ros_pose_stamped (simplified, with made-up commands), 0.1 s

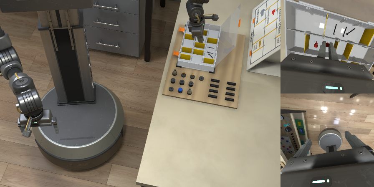R 519 -52 157, 0 0 -100, 0 -100 0, 110. L -3 673 37, 8 25 -97, 95 -30 0, 11. Base. Camera 1341 258 1554, -57 5 -82, 8 100 1
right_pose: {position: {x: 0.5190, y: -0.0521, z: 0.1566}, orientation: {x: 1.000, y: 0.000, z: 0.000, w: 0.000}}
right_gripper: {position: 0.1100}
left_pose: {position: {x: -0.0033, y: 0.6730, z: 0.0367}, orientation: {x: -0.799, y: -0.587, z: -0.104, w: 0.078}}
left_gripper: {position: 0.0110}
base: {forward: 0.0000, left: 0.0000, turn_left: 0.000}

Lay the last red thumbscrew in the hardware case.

right_pose: {position: {x: 0.5190, y: -0.0523, z: 0.1565}, orientation: {x: 1.000, y: 0.000, z: 0.000, w: 0.000}}
left_pose: {position: {x: -0.0029, y: 0.6725, z: 0.0351}, orientation: {x: -0.799, y: -0.587, z: -0.104, w: 0.079}}
left_gripper: {position: 0.0000}
base: {forward: 0.0000, left: 0.0001, turn_left: 0.000}
